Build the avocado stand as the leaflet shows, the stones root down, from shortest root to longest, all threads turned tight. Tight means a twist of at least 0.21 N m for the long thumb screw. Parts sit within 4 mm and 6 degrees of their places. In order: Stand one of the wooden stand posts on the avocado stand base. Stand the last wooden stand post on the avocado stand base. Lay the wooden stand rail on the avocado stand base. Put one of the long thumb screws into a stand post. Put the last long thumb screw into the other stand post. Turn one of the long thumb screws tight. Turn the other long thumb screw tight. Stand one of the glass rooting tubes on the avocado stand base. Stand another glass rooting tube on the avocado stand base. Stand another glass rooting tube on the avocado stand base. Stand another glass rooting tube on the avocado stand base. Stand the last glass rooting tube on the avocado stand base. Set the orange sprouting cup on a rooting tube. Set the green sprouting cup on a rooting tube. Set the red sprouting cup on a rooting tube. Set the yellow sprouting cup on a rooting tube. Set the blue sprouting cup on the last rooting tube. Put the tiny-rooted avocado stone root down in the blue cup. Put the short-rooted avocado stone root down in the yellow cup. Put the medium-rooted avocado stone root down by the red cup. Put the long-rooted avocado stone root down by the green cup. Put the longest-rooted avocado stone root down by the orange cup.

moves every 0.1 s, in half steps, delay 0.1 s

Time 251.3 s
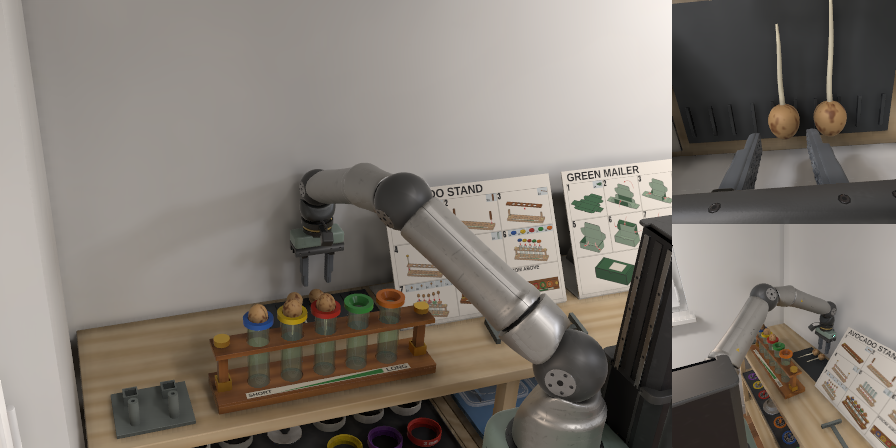C527 R496732633501600500406501466043e533644556

R499520498
R500532500
R500536500501500502500
R500534500
R500526500
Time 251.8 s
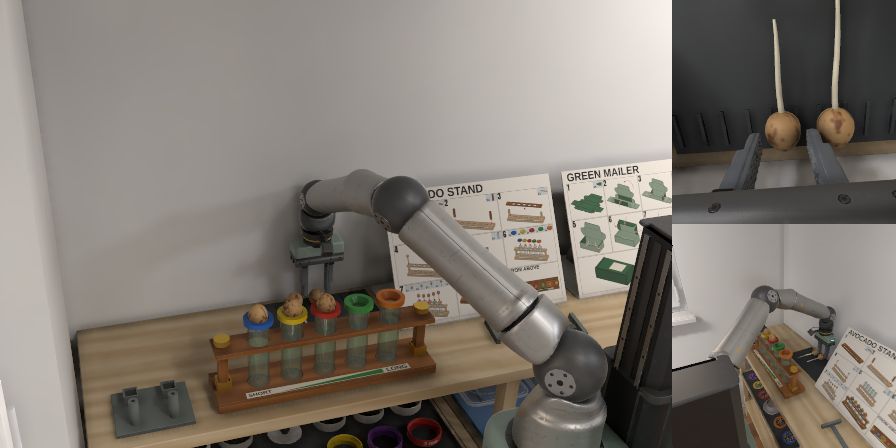C527 R496740633500600500406500466043e531647557

R500516500
R500508500
hold
R500502500
R500500500500500500496
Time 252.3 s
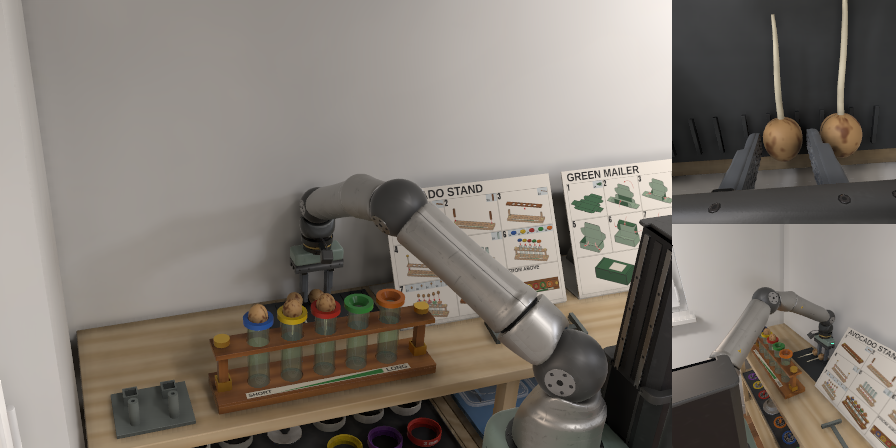C527 R496742633500600500406500466043e531648557

hold
R500500500500500500496
hold
R500500500500500500496
hold
R500498500
R502486499502500499500
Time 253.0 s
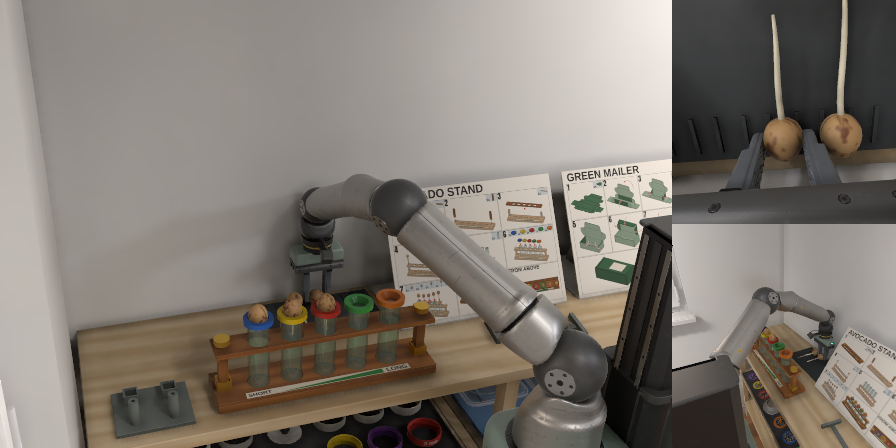C527 R496742633500600500406500466035e531648557

R503470497506502500500
R505444490517504500500
R506422481526506501500
R510410473530508502500
R513410470532510501500e513434400
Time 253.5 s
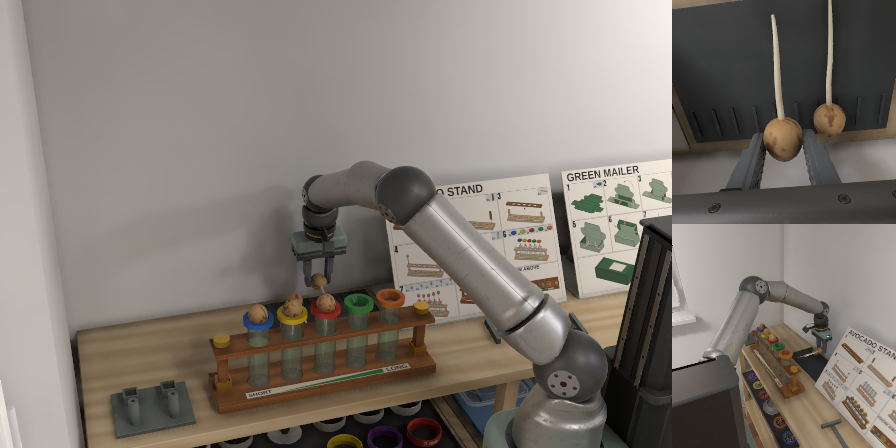C527 R497728630499599515405504470035e533638548

R513412466535510502500e516442395
R516416460535510502500e521448393
R518420455534510501500
R516424450534510501500
R517428447534510501500
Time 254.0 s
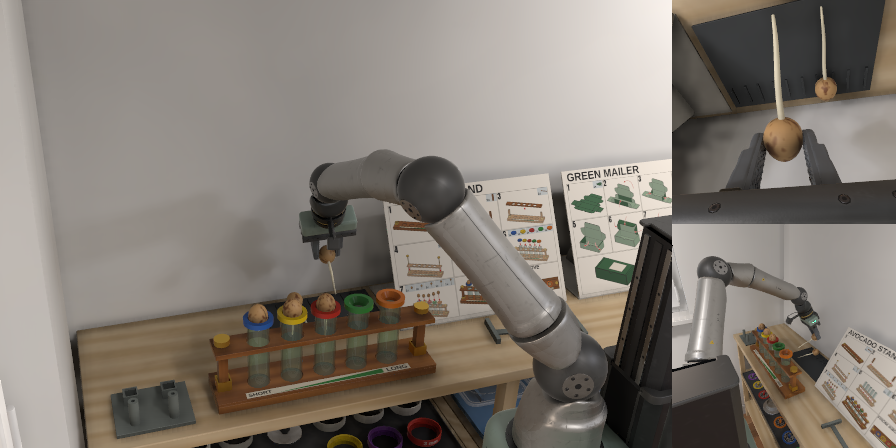C527 R501705619499589546402509481035e538622519

R520430444535510502500
R522436441535510502500
R520442438536510500500
R520446436536510500500
R521448435534510501500
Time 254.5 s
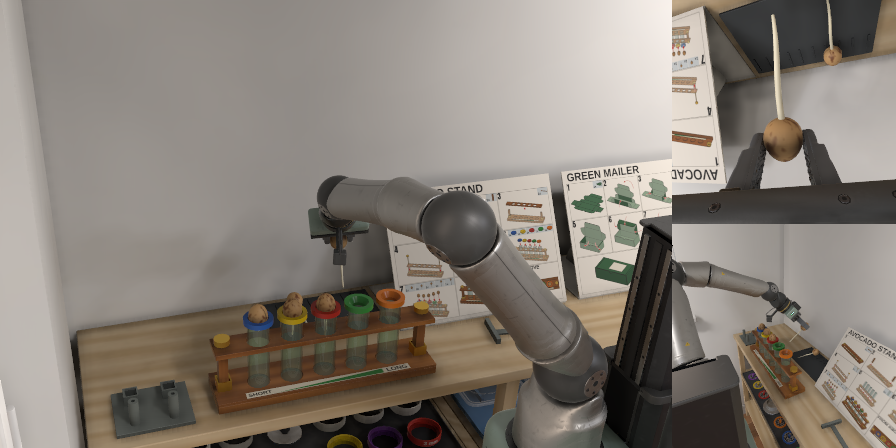C527 R507685601503566575401511495035e544623478

R523452434534510501500
R521456433537510502500
R521462433537510502500
R521468435535510502500
R521472439535510502500
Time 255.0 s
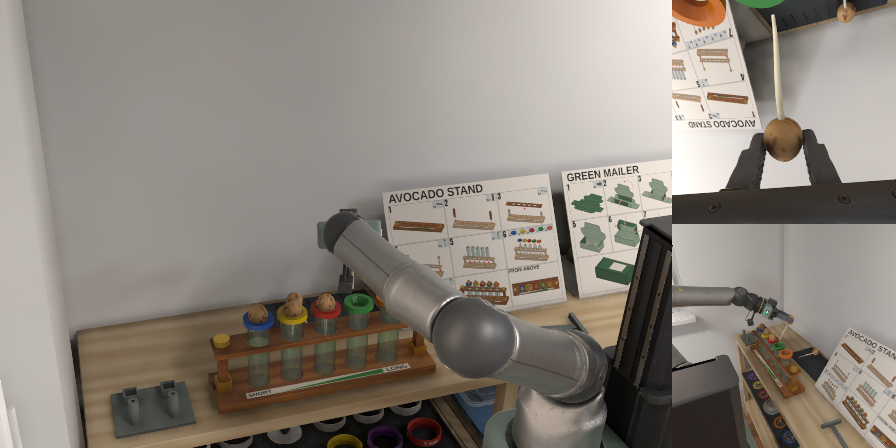C527 R513675584509541591401509506035e546641452

R518478445534510501500
R514488457534510501500
R510498469535510502500
R504508486530508502500
R501514502526508501500
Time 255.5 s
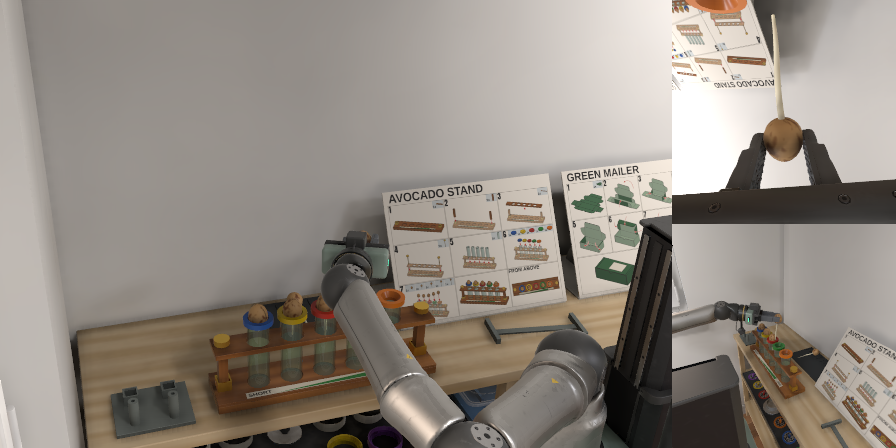C527 R517671572517507598401502517035e545682433

R498516507517506500500
R498514505
R501508502
R500504500500500500500
hold
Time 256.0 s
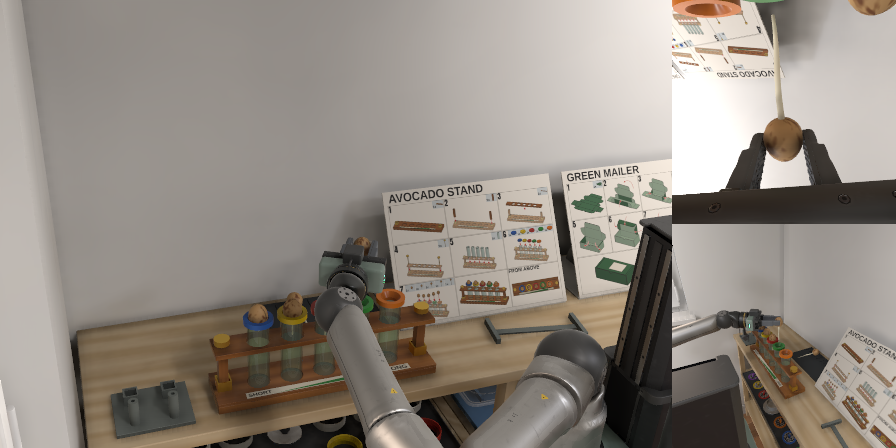C527 R517674573520500598402501520035e542692434

hold
R500504500
R500512500
R500518500
R500522500
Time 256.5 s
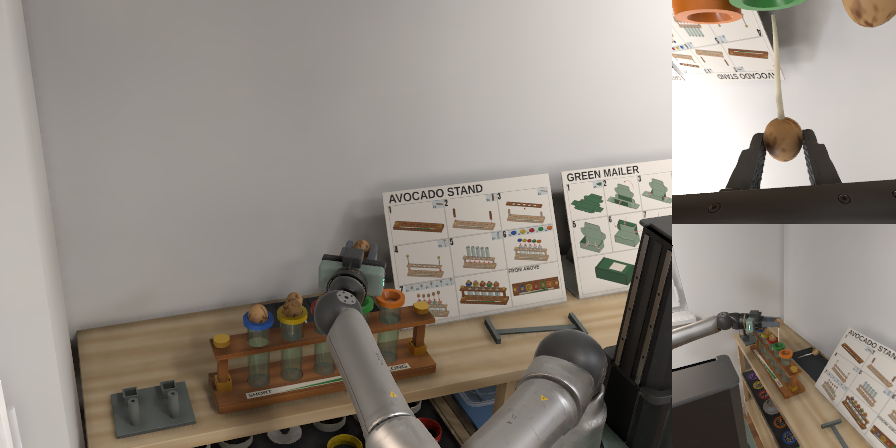C527 R517676573520500598402501520035e542693434

R500524500
R500526500
R501526502
R501526502499500503500
R500526500
